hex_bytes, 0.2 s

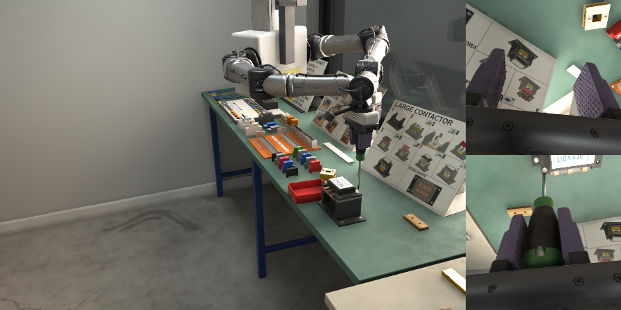R 351 494 1159, 0 100 0, -32 0 95, 31. L 422 505 1369, -4 100 -4, -72 0 69, 75. Base. Camera 763, -3 40 92, 100 7 0

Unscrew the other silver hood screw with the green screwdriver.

81681D80A7F97E8CC4FFF80080080080080080034B800800800
